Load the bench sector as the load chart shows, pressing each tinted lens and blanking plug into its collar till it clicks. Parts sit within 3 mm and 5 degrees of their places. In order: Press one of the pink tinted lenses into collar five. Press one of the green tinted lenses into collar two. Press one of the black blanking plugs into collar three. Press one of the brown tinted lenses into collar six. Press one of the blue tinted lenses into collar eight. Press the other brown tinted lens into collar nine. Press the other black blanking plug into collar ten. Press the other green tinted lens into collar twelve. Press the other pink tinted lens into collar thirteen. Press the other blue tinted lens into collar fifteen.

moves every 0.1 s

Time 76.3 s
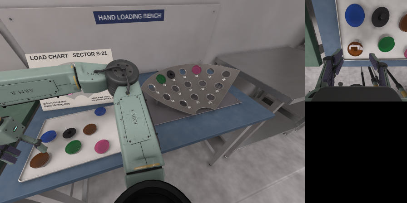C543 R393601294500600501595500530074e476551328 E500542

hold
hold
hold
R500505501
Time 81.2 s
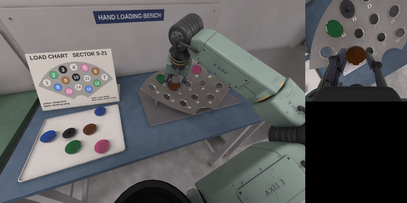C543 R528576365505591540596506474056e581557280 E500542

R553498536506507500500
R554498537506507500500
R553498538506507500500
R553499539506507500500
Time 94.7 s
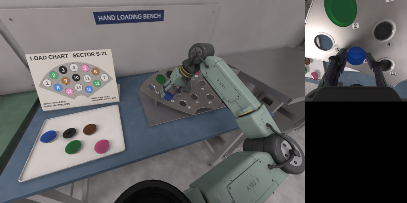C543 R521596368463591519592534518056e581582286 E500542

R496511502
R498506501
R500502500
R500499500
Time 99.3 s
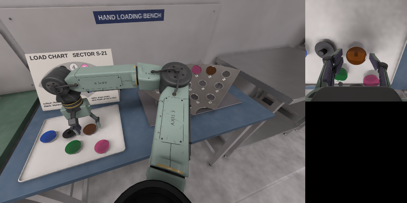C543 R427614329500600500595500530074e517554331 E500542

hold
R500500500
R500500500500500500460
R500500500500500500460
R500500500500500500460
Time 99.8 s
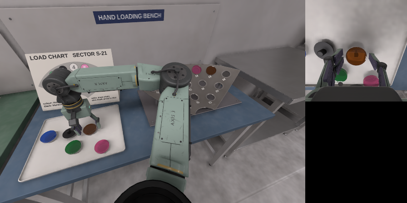C543 R427614329500600500595500530071e517554331 E500542

R500500500500500500460
R500500500500500500460
R500500500500500500490
R500500500500500500490
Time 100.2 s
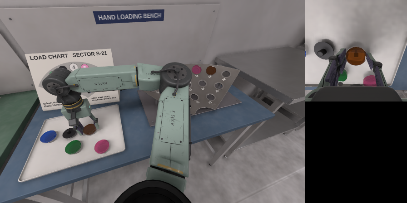C543 R427614329500600500595500530056e517554331 E500542

R500500500500500500490
hold
hold
R500491500
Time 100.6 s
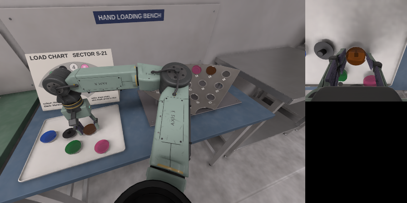C543 R427614329500600500595500530056e517554331 E500542

R502479500
R510466502500501501500
R520458504501502502500
R534456506502502502500
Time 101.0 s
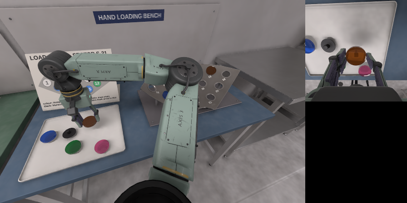C543 R431601330498600501596502528056e523549328 E500542

R544459509503503503500
R552463512503504504500
R554468514503505503500
R556473517503505503500
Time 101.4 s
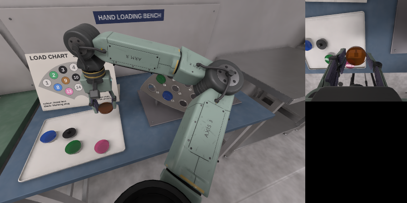C543 R455583336492599507597507522056e543546318 E500542

R558476519504505504500
R558481520504505505500e544511468
R559484523504505505500
R559488525504506504500e536511466
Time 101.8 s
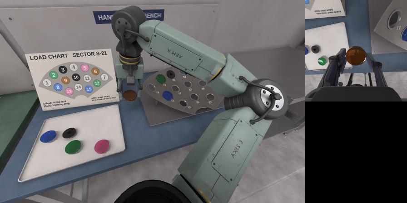C543 R480575345484598514598513516056e563552304 E500542

R559491526505506504500e533505461
R558494528505506505500e528508465
R557498530505505505500
R556503531504505504500
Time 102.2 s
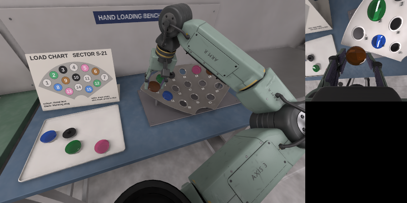C543 R505573357478595522598520509056e575557290 E500542

R556506533504505504500
R553511535504505504500
R550516537504505504500
R545523538503504503500
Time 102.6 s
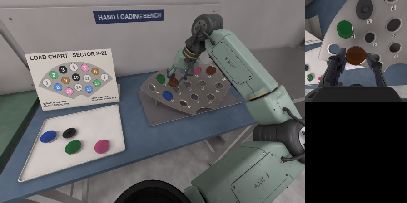C543 R528578372474592528596526503056e580566286 E500542

R538527536503503502500
R523526527503503501500
R509520517
R502511508
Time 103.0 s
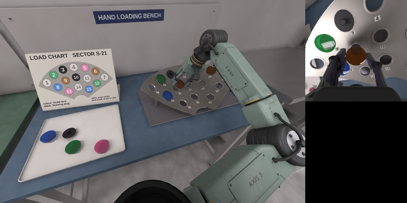C543 R537588382473591531596528501056e580573287 E500542

hold
R499500500
hold
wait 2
R498505501
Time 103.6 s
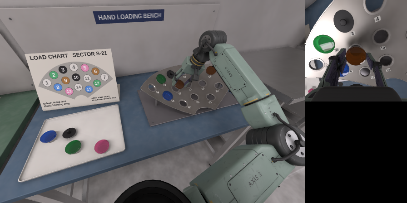C543 R537588383473591531596528501056e580574287 E500542

R497510503
R496513504500500501500
R496512505
R496511505
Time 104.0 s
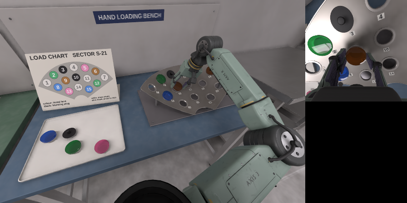C543 R535593384472591531596529501056e580577288 E500542

R497510504
R497510503
R497509503
R497510503
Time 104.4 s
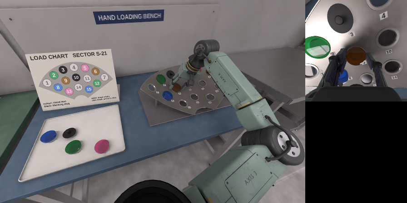C543 R534596386473591532596528501056e580578289 E500542

R496512504
hold
R497511504
R498506502
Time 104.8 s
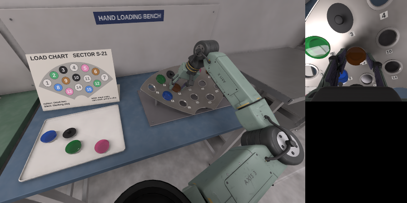C543 R534596386473591532596528501056e580578290 E500542

R499502500
R500499500
R500498499
hold
hold
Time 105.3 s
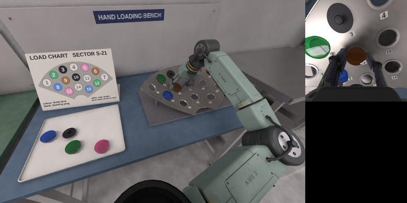C543 R535596385473591532596528501056e580578288 E500542

R500498499500500500513
hold
hold
hold
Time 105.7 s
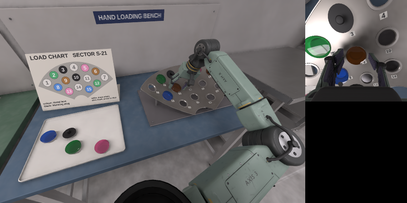C543 R535595385473591532596528501069e580578288 E500542

hold
hold
R501496499
R503489497
R499481492
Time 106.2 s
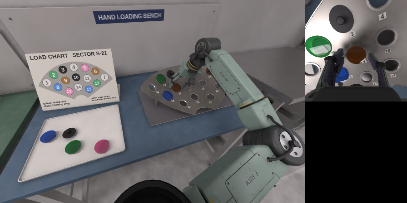C543 R535594384473591532596528501069e580576288 E500542

R490476488499499499500
R476472484498498498467
R462472479498497498500
R453474476498497497500
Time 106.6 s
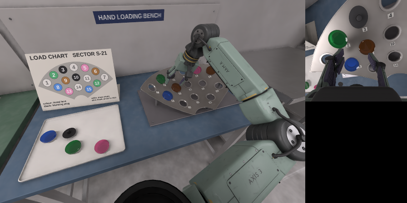C543 R528583379474592530596527502067e579569289 E500542

R449478476497497497500
R447482476496496497500
R446486476496496497500
R444489476496496496500
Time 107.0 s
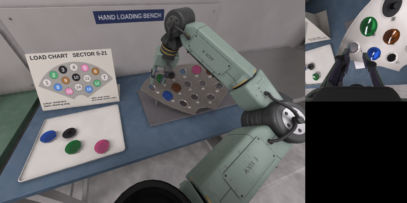C543 R503574367478595524597521507036e572559295 E500542

R444493476496495496500
R445496476496495496500
R444499476496495496500
R444502477496495496500
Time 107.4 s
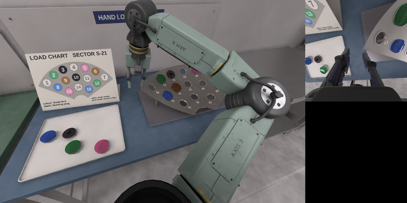C543 R482571358482597518598516512036e561549305 E500542

R445505477496495496500e465481521
R445507477496495496500
R445509477496496496500
R444512477496496497500
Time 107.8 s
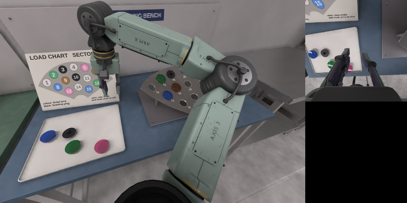C543 R454574346489599510598509518036e544541315 E500542

R445515477497495497500e453504527
R446518477497495497500e450510528
R448521479497496497500
R448524479497496497500
